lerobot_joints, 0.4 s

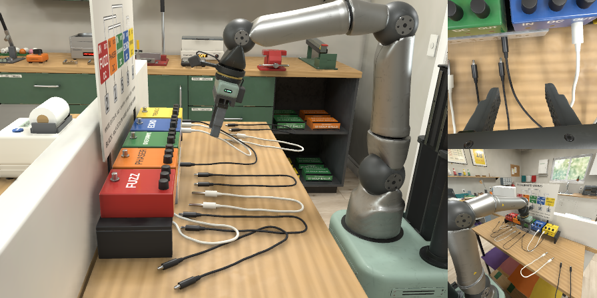R joints -10 -1 -8 102 0 65 1, 486 9 114, 23 0 -97, 0 -100 0, 54. Torso joints 335. Camera 536 941 409, -7 -93 -35, -100 7 3
{"j1.pos": -9.6, "j2.pos": -0.7, "j3.pos": -8.2, "j4.pos": 102.2, "j5.pos": -0.5, "j6.pos": 64.9, "j7.pos": 1.5, "grip.pos": 50, "t1.pos": 334.8}

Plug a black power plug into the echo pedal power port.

{"j1.pos": -11.9, "j2.pos": 4.1, "j3.pos": -5.6, "j4.pos": 100.7, "j5.pos": -0.8, "j6.pos": 65.0, "j7.pos": 6.7, "grip.pos": 50, "t1.pos": 334.8}
